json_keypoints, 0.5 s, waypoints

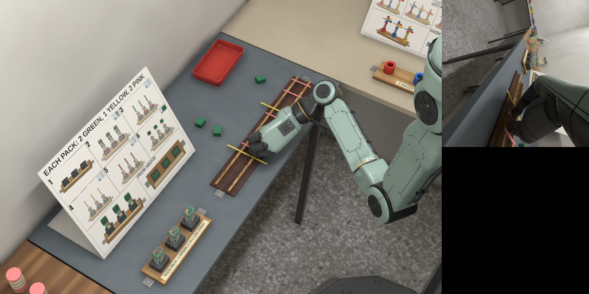R 519 -144 23, 64 -3 -77, 16 98 9, 0, tips 18 46 148, 22 67 150, 8 53 82, -13 49 73. Base. Camera 132 928 1449, 26 -57 -78, -90 -43 1
{"arm": {"points": [441.5, -140.6, 115.1, 517.1, -154.3, 22.3, 520.2, -134.6, 24.1], "thumb": [18.2, 45.8, 147.8], "index": [21.9, 66.7, 149.7], "middle": [8.0, 52.9, 82.4], "ring": [-13.3, 49.4, 73.4]}, "base": [0.0, 0.0, 0.000]}

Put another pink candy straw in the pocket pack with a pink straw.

{"arm": {"points": [440.7, -149.0, 139.7, 517.1, -155.9, 46.8, 520.3, -135.9, 50.2], "thumb": [19.2, 47.3, 147.5], "index": [21.9, 64.8, 148.8], "middle": [7.9, 52.9, 82.3], "ring": [-13.2, 49.0, 74.0]}, "base": [0.0, 0.0, -0.001]}
